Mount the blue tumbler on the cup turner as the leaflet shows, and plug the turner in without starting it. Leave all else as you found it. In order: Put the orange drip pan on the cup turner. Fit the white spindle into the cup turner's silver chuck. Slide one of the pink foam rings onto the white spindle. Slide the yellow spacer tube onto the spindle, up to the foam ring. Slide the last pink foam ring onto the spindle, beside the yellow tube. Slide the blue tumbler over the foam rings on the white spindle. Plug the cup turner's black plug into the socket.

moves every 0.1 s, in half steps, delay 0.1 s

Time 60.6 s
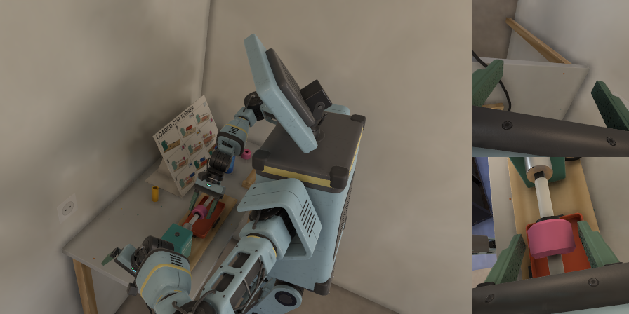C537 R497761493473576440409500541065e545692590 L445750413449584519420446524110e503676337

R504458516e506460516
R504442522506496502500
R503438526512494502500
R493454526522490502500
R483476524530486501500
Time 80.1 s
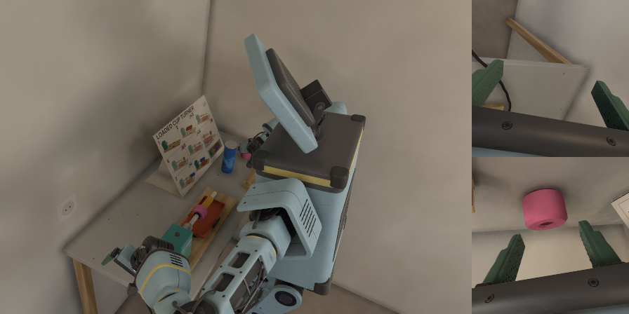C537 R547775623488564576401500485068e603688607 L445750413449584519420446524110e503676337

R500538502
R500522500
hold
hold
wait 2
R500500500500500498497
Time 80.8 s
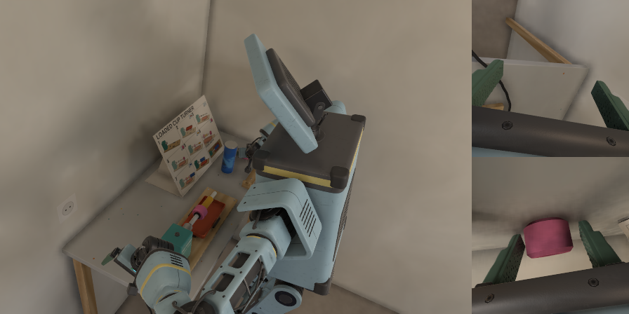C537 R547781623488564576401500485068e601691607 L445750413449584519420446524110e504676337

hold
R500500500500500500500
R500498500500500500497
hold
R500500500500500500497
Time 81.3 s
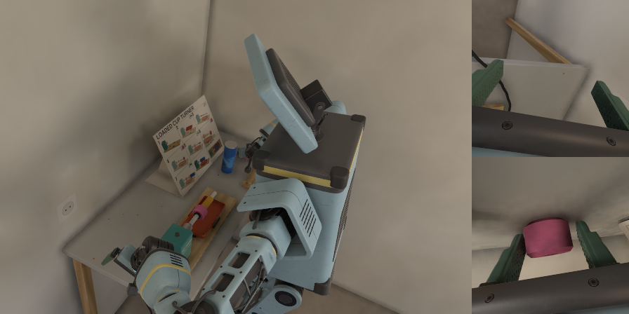C537 R547781623489564576401500485062e601691607 L445750413449584519420446524110e504676337

hold
R500500500500500500497
R500500500
R500500500500500500497
hold
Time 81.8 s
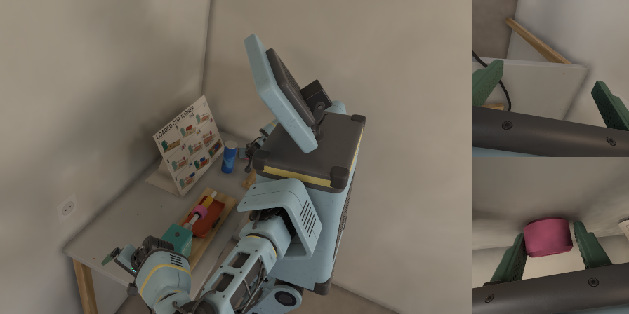C537 R547781623489564576401500485053e601691607 L445750413449584519420446524110e504676337

R500500500500500500497
hold
R500500500500500500497
hold
hold
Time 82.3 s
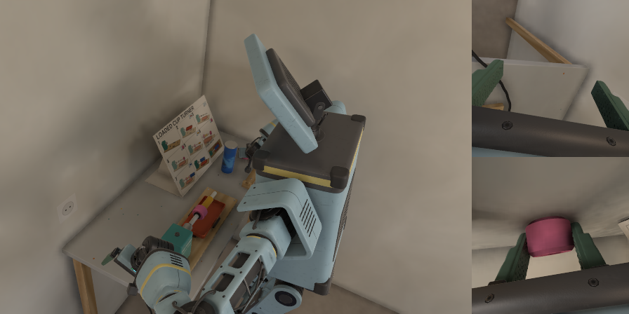C537 R547781623489564576401500485048e601691607 L445750413449584519420446524110e504676337

R500500500500500500497
hold
hold
R500500500500500500497
hold
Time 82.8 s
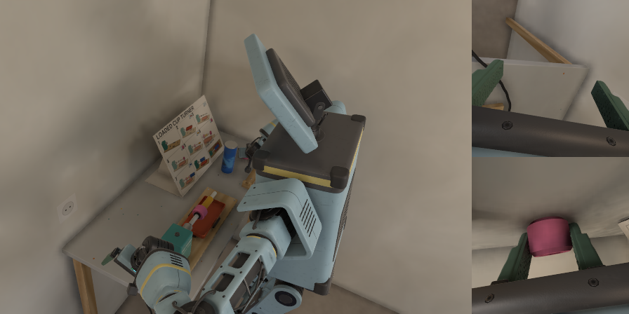C537 R547781623489564576401500485043e601691607 L445750413449584519420446524110e504676337

hold
R500500500500500500497
hold
hold
R502500500500500500497
hold
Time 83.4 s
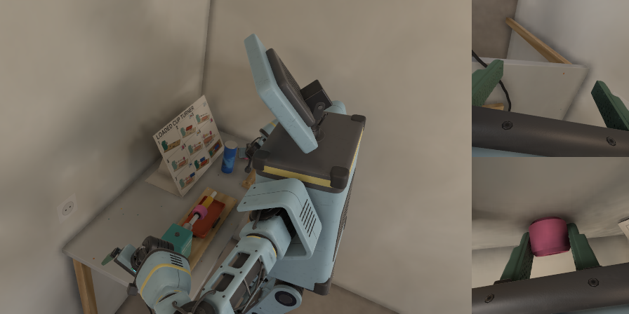C537 R547781623489564576401500485040e601691607 L445750413449584519420446524110e504676337

hold
hold
R500484500
R500462500498500500500
R506436502488504502500
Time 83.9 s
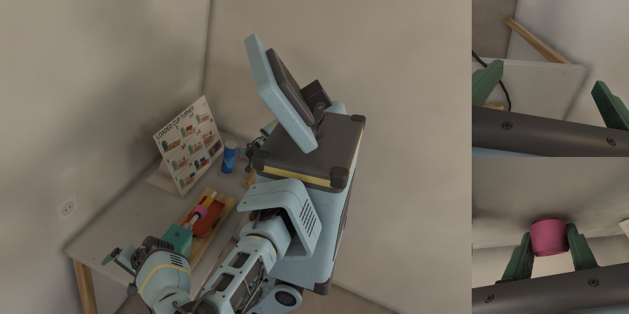C537 R547780623489564576401500485038e602690607 L445750413449584519420446524110e503676337

R518420506476508502500
R530416511468510505500
R538418511466510505500
R534420497466510505500
R521420476464510505500
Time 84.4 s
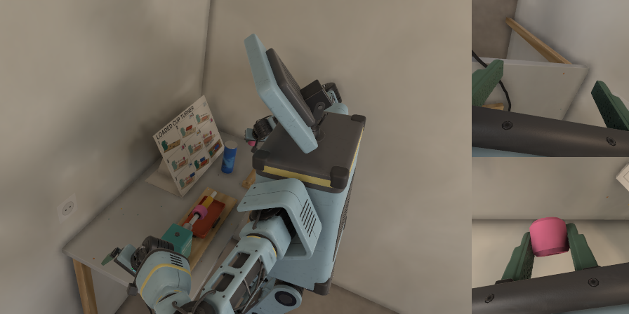C537 R554757625491581558400494493038e627674602 L445750413449584519420446524110e504676337

R501432448464510505500e542490483
R482446426464510503500
R470458415464510503500
R464468409464510503500
R458472407462510503500
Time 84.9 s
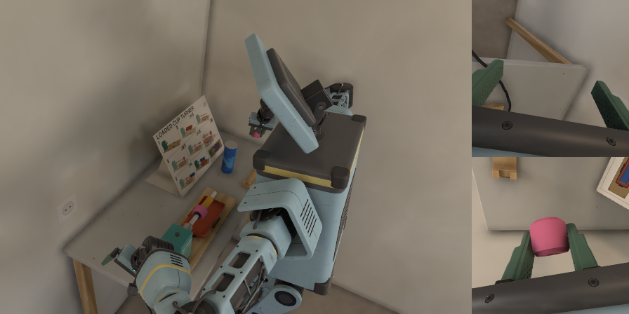C537 R552742610491594532401489504038e631673601 L445750413449584519420446524110e504676337

R456476407462510505500
R456480407464512505500
R456482405464512503500
R454482405464510503500
R452482405464510505500
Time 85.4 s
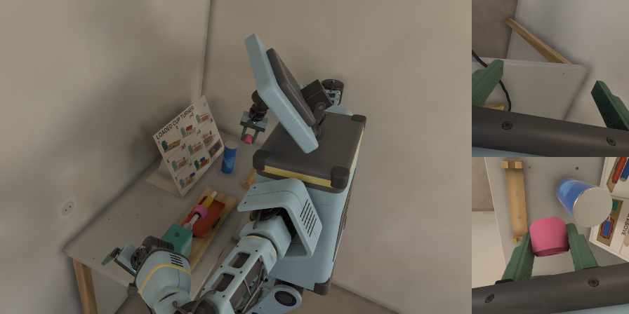C537 R539735582488599497402489519038e617673606 L445750413449584519420446524110e503676337

R454482407464510505500
R454484405462510505500
R454486405462510505500
R454490407464510505500e448502507
R452500409464510505500
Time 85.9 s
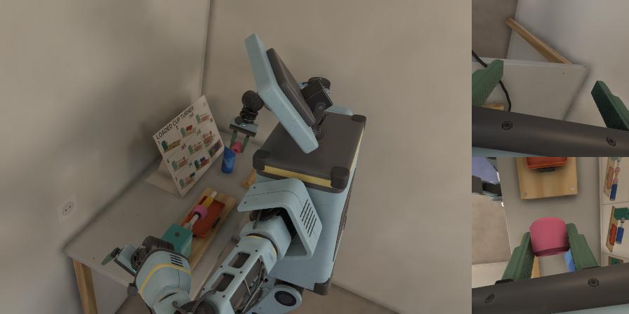C537 R527731559482593468405492530038e607674608 L445750413449584519420446524110e503676337

R454512409464510505500
R460534417466510505500
R467550429470508505500
R481538458
R494514488494502502500
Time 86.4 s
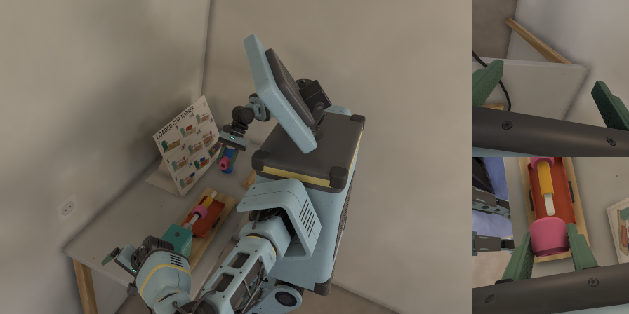C537 R515737535475578443408500540038e592680609 L445750413449584519420446524110e503676337

hold
hold
R502544502
R504584502500502500500e492524496
R508600502e490530494
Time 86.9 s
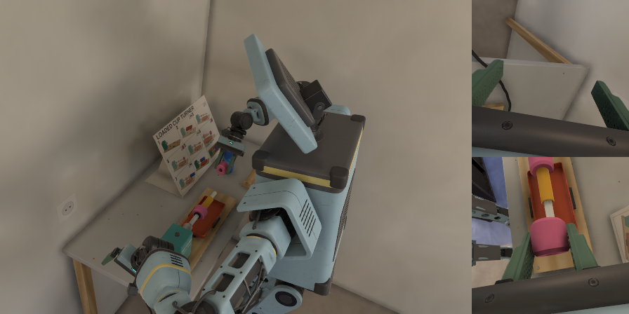C537 R515742534474576441409500540038e591682608 L445750413449584519420446524110e504676337

R506592500498502502500e490530494
R498566484e478530492
R489534472
R490510478
hold
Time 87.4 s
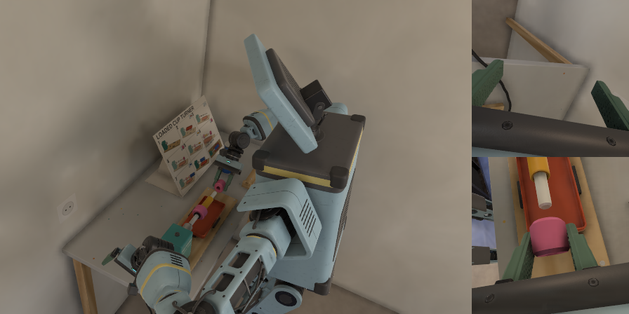C537 R514762530473575440409500541038e585691606 L445750413449584519420446524110e503676337

R500500500
hold
R500500500
R498500494
R496500488
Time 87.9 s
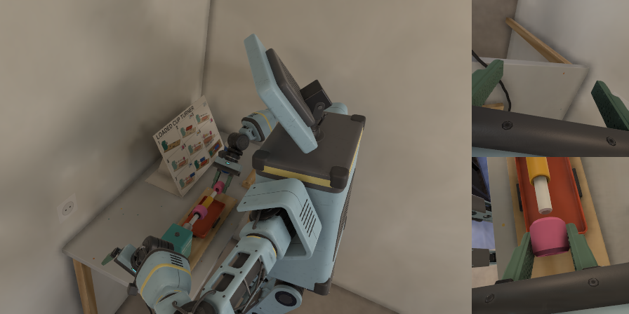C537 R514762530473576440409500542038e585691606 L445750413449584519420446524110e503676337

R494500488
R496498490
R496500490
R496500490
R496500492
